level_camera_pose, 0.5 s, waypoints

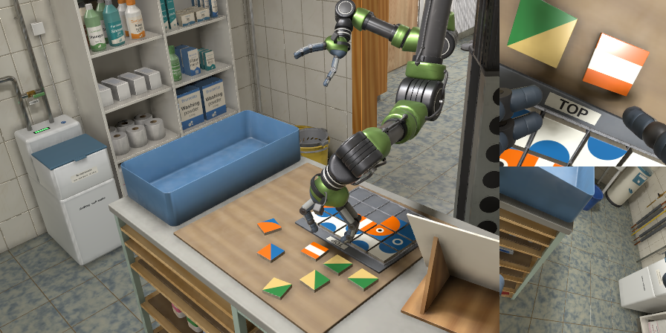R 158 619 1819, -79 50 -34, -60 -58 55, 126, tips 0 -75 146, 12 74 147, -12 74 147. L 115 760 1037, -1 100 1, -86 -1 51, 62, tips 0 40 139, 12 -39 140, -12 -39 140. Base. Camera 815, -5 48 88, 100 10 0
R540655705421550466440442555126t500500500i500500500m500500500 L529690509499600501414499551062t500500500i500500500m500500500 B500500500

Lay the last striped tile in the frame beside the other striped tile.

R540655705420550466440442556126 L519696506499600501431498572062t500499500i500499500m500499500 B500500499
